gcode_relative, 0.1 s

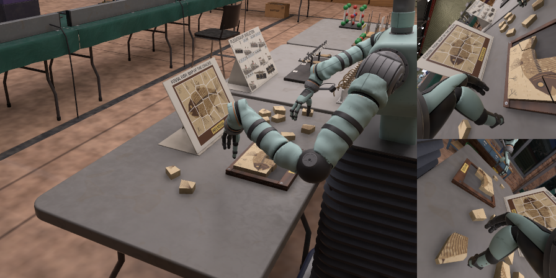R 370 -243 69, 1 0 -100, 48 88 0, 65, tips 12 1 105, 18 78 105, 3 78 105. L 470 256 102, 0 0 -100, -70 71 1, 56, tips 13 -5 105, 18 -73 105, 3 -74 106. Base. Camera -56 1443 771, 41 -80 -44, -88 -47 2

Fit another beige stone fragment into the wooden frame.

T1 G91 G1 X-6.7 Y-1.1 Z-3.5 A0.1 B0.0 C6.1 S65.0
T2 G91 G1 X11.6 Y10.7 Z0.5 A-0.3 B0.0 C5.5 S55.6
